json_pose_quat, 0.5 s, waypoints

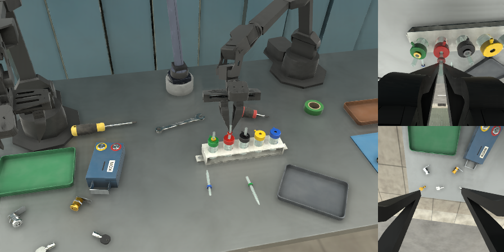R 397 -472 1081, 2 -6 -100, 0 100 -6, 66. L 365 23 935, 40 -12 -91, 29 96 0, 6. Camera 961 -322 1567, -69 26 -68, 35 94 1
{"right": {"position": [0.397, -0.472, 1.081], "rotation": [0.011, -0.002, 1.000, -0.028], "gripper": 0.066}, "left": {"position": [0.365, 0.023, 0.935], "rotation": [0.211, 0.142, 0.967, -0.029], "gripper": 0.006}}

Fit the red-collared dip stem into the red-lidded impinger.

{"left": {"position": [0.365, 0.022, 0.917], "rotation": [0.210, 0.143, 0.967, -0.031], "gripper": 0.002}}
